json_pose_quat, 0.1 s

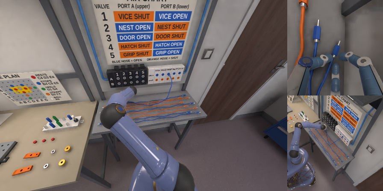R 685 239 18, 52 45 -72, 84 -42 34, 18, tips 0 -15 145, 16 9 146, -14 9 146. Base. Head -10 41. Camera 22 136 616, 74 -13 -66, -18 -98 0
{"arm": {"position": [0.685, 0.239, 0.018], "rotation": [0.036, -0.758, -0.537, -0.369], "gripper": 0.018, "thumb": [0.000, -0.015, 0.145], "index": [0.016, 0.009, 0.146], "middle": [-0.014, 0.009, 0.146]}, "base": [0.000, 0.000, 0.000], "head": [-0.176, 0.717]}

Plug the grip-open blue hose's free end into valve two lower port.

{"arm": {"position": [0.686, 0.239, 0.014], "rotation": [0.034, -0.758, -0.538, -0.367], "gripper": 0.015, "thumb": [0.000, -0.015, 0.147], "index": [0.013, 0.007, 0.147], "middle": [-0.012, 0.007, 0.147]}}
